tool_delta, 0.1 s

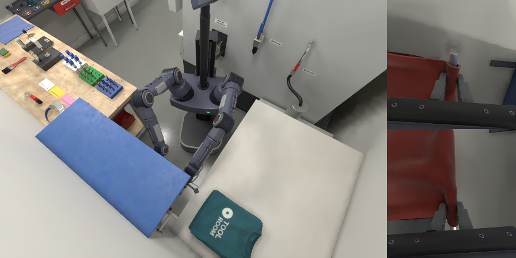R -315 995 128, -42 0 -91, 0 -100 0, 20. L -170 995 27, -57 1 -82, 0 -100 -1, 20. Base. Camera 2055, -3 91 42, 100 3 0

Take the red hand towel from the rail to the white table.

R501501496500500500496 L501501496499500500497 B500500500
